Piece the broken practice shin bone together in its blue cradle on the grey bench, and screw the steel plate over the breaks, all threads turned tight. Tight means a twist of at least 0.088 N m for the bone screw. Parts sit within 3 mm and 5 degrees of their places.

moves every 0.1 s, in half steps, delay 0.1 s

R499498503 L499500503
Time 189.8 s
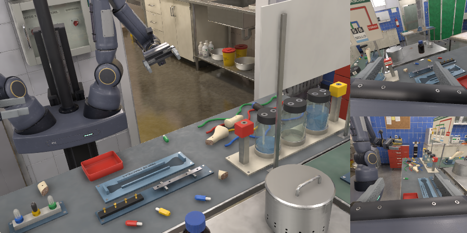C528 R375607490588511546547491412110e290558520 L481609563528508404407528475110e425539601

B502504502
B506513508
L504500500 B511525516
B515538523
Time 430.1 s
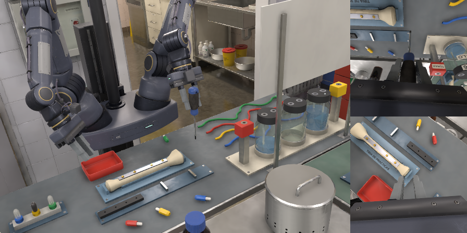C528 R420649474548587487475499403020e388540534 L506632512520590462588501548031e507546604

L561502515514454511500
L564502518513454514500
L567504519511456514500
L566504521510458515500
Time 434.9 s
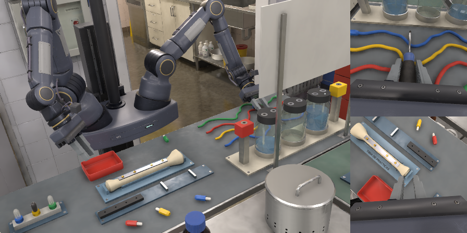C528 R420649474548587487475499403020e388540534 L583682587539553424411500454031e534578643

L498506501
hold
hold
L500498500500500500500
hold
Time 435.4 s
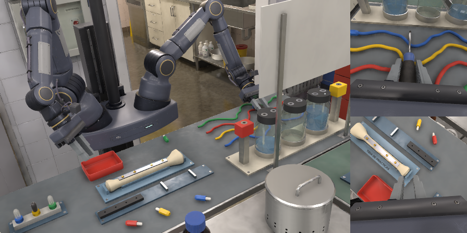C528 R420649474548587487475499403020e388541535 L583682587539552424411500454031e533579644

hold
hold
L498498501500500500519
hold
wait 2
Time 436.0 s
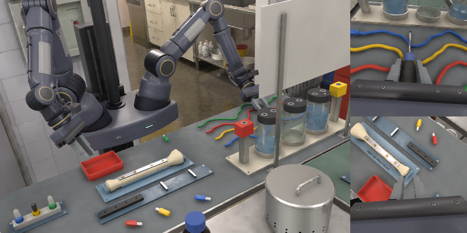C528 R420649474548587487475499403020e388541535 L584682587539553424411500454031e533579644

hold
hold
L497498499
L497480499
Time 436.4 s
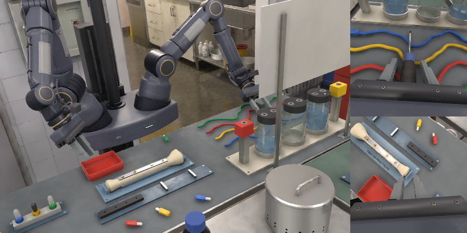C528 R420649474548587487475499403020e388541535 L584682587539552424411500454050e533579644

L496454500
L487428502506500504500
L479410503515500508500
L466410503521502512500
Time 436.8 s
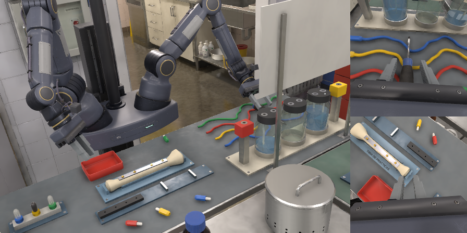C528 R420649474548587487475499403020e388541535 L583673587539554425411499454050e528570640

L455418504524502513500
L451434504520500510500
L453448503515500508500
L468468502507500505500
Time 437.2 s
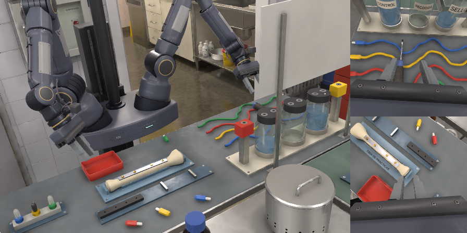C528 R420649474548587487475499403020e388541535 L574656588533569435411500454050e510551627

hold
L498498501500500500500
L500500500
hold
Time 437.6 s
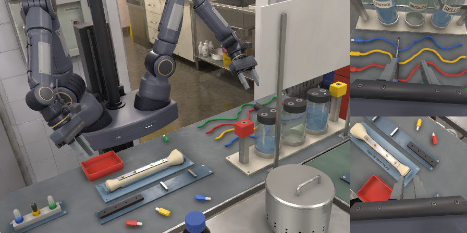C528 R420649474548587487475499403020e388541535 L570652588532572438411500454050e504547623

hold
hold
hold
hold
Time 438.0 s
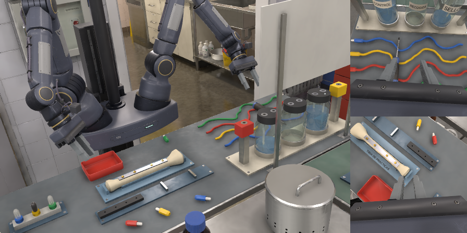C528 R420649474548587487475499403020e388541535 L570652588532572438411500454050e505547623

hold
hold
hold
hold
